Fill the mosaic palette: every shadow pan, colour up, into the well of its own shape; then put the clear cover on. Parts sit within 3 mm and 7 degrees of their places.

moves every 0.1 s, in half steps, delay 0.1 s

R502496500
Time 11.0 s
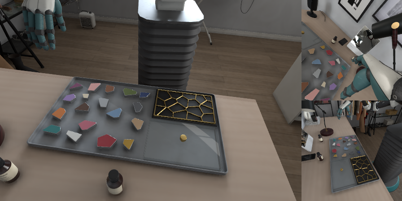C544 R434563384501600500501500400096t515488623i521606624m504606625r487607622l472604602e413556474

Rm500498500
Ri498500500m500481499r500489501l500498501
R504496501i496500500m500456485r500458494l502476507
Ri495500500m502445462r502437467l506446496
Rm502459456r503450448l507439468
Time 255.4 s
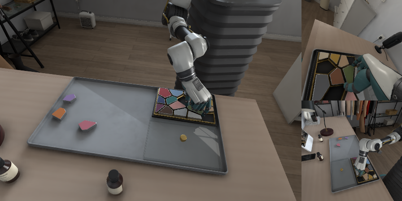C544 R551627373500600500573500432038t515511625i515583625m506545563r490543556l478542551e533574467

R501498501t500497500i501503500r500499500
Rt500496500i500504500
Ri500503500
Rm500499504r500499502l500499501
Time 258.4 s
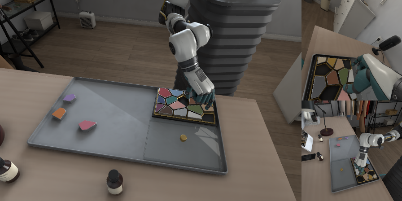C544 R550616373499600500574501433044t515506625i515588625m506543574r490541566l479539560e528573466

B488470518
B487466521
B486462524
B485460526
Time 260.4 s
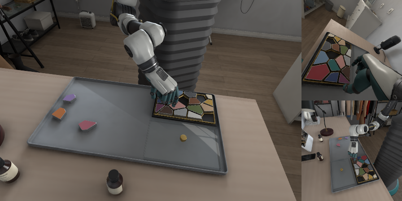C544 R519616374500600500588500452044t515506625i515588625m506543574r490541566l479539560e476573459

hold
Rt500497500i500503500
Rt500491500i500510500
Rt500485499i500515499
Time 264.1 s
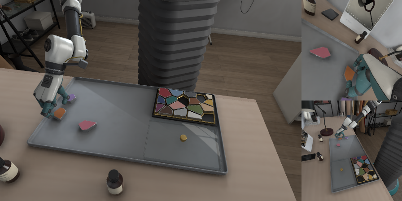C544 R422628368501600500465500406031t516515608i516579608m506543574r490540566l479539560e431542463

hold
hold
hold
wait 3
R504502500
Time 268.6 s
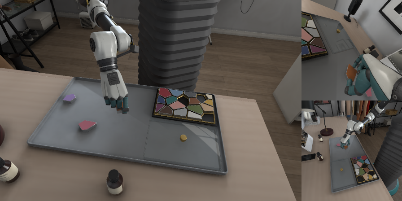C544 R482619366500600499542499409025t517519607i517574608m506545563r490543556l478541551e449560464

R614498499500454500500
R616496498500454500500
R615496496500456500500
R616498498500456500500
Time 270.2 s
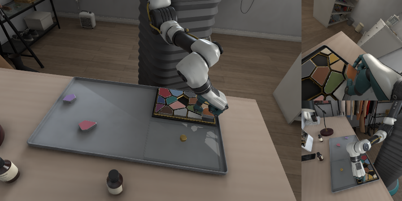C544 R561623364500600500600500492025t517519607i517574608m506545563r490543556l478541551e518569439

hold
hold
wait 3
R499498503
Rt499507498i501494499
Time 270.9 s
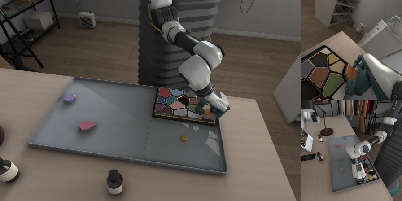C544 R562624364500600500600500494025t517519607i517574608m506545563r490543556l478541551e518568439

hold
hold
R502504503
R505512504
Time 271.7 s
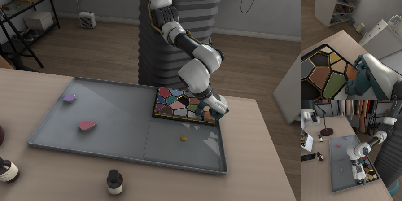C544 R562628365500600500600500494024t516520607i517574608m506545563r490543556l478541551e519568439

R501502502
Rt501504499i501495498
Rt500501500i500498500
Rt500499500i500501500
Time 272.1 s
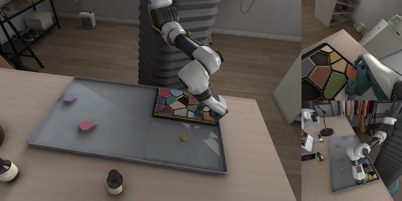C544 R562629365500600500600500494024t516520607i517574608m506545563r490543556l478541551e519568438

Rt499498500i500502500
hold
Rt500499500i500502500m500499503r500499502l500499501
hold
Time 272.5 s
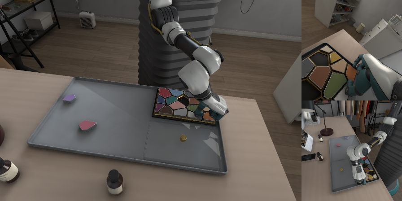C544 R562629365500600500600500494027t515518607i517576608m506544563r490543556l478541551e519568438

Rl500500501
Rr500500501l500500501
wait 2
R501490502
R499484503i499499499m500500508r500498508l501498507
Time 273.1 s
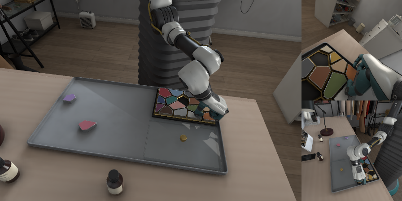C544 R562629365500600500600500494027t516518607i517577608m506544566r490542558l478541553e519568438

R484476505t500501500m500500506r500499505l501499505
R466472509500502500500m500500506
R440472513500504500500m500500503r500500502l500500502
R422478517500506500500
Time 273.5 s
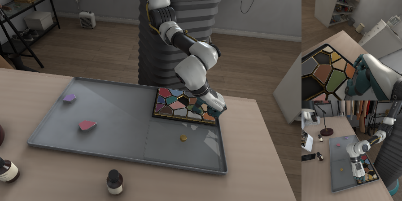C544 R558624365500600500600500493026t516518607i516576608m506543573r490541563l478539558e516569440

R404484519500508500500
R395488519500508500500
R389492521500508500500
R390496520500508500500
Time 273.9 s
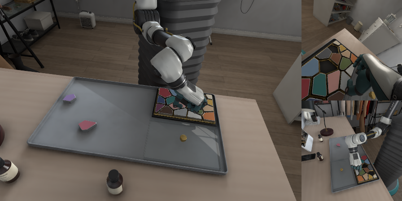C544 R539622369500600500599500488026t516519607i516576608m506543575r490541565l478539559e501573445

R389498521501510502500
R390498520501510502500
R390498520500510500500
R390498520500508500500
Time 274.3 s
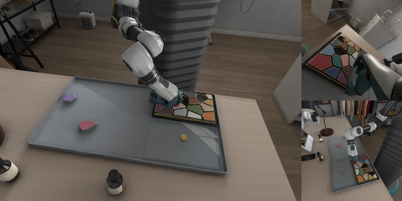C544 R517622372500600500598500481026t516519607i516576608m506543575r490541565l478539559e478572450

R390496520500508500500
R390496520500508500500
R390498520500510500500
R390498520500510500500
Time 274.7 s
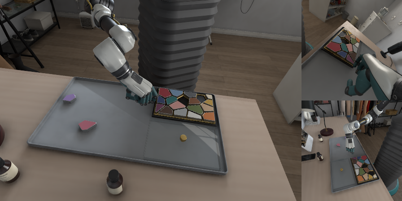C544 R495622376500600500597500476026t516519607i516576608m506543575r490541565l478539559e453562454

R392498519500510500500
R389498518500508500500
R389498518500508500500
R389498518500508500500
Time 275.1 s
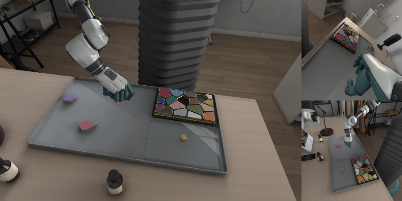C544 R473622380500600499595500470026t516519607i516576608m506543575r490541565l478539559e433543455

R392496519500510500500
R392496519500510500500
R392496519503510501500
R395498519502508499500
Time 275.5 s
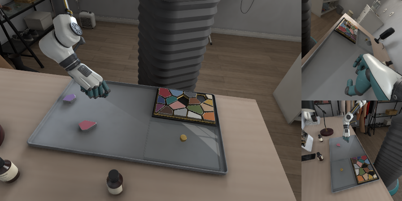C544 R451622383500600499593500463026t516519607i516576608m506543575r490541565l478539559e423524451

R404502519502508499500
R414508517500508500500
R433518513
R448526511500504500500
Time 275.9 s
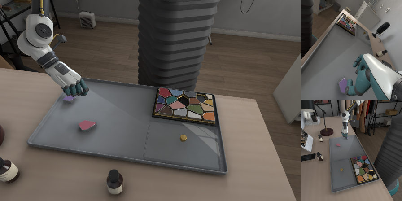C544 R432623386500600499591500458026t516519607i516576608m506543575r490541565l478539559e422519449

R467528508
R481520504
R495510503
hold
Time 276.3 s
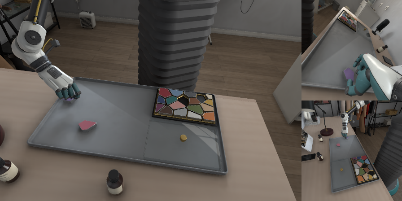C544 R426629387501600500590499457026t516519607i516576608m506543575r490541565l478539559e425528451

hold
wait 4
R503494498
hold
hold
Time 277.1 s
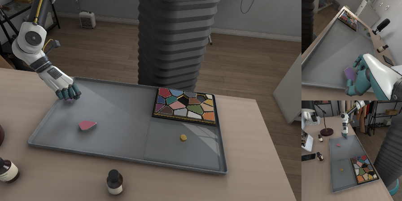C544 R426629387500600500590500457026t516519607i516576608m506543575r490541565l478539559e425528451

hold
R502502503501502502500
R503508505
R503510505
R501508502
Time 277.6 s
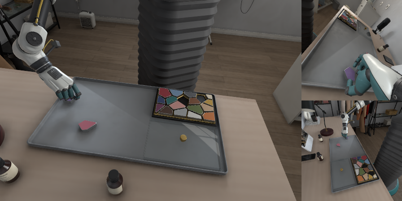C544 R426630388500600500590500457026t516519607i516576608m506543575r490541565l478539559e426529451

R503504501
R503500501
hold
Rt501504500i501495500
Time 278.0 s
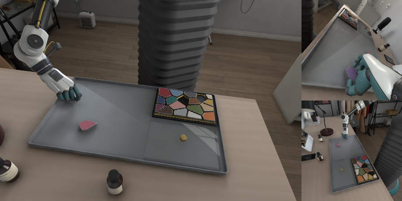C544 R425632388500600500590500457026t516519607i516576608m506543575r490541565l478539559e427531451

hold
Rt501504500i501495500
Ri500495500
Rt500498500i500499500
Rt500500499i500497499m500500498r500500499l501500499
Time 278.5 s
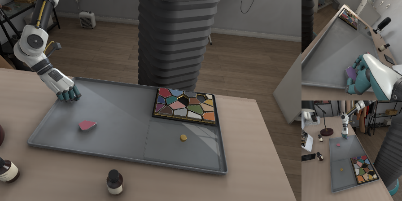C544 R426632388500600500590500457020t517522607i517570608m506543575r490541565l478539559e427531451

Rt500502499m500500497r500500497l501501497
Rt500504499i501496499m500500497
Rm500500497r500500497l500500497
Ri501495499m500500497r500500497l500500498
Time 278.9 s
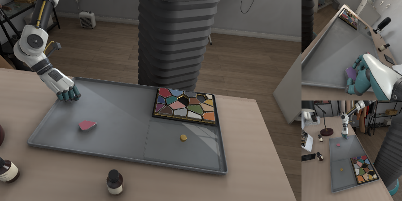C544 R425632388500600500590500456020t517522607i517570607m506543571r490541563l479540557e427531451

Rm500500497l500501498
Rr500501498
R503494501
R504490500
R503480501
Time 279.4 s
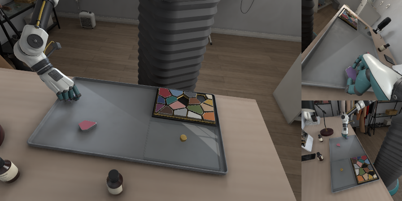C544 R425631388500600500590500456019t517522607i517570608m506543568r490541560l479541554e427531451

R503470501t500504498m500501498r499500499l500500499
R510460494t500505498i501494497r499501498
R525450483500498500500t500506498i501492497m500500497l500501498
R546448468
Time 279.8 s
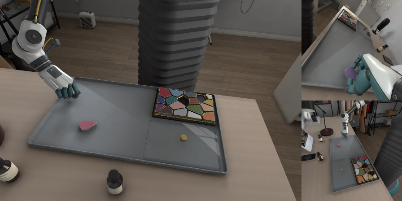C544 R426627387500600500590500456020t517522607i517570608m506544567r490542559l478541554e424525451

R565454456500496500500m500501497r500501498l500501498
R581466448
R591476445500496500500
R599486447500496500500
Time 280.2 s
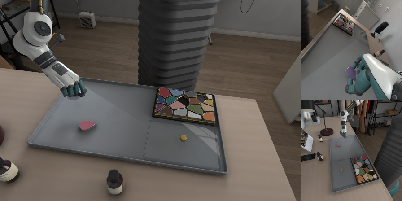C544 R437619380500600500591500458020t517522607i517570608m506545563r490543557l478542551e423519448

R600492453500496500500
R601496462500496500500
R598496469498496501500
R598498476498496501500
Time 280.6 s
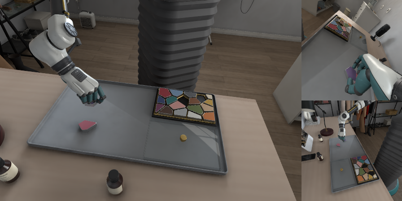C544 R456618370500600501592500461020t517522607i517570608m506545563r490543556l478542551e429533448

R597498483498496501500
R600498491500496500500
R598496496500496500500
R599498505500496500500
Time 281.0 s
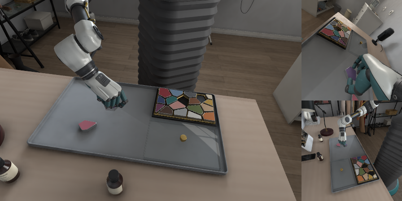C544 R475618366500600500593500464020t517522607i517570608m506545563r490543556l478542551e439548448

R599498513498496501500
R597498521498496501500
R598496527499496498500
R592498533499496498500
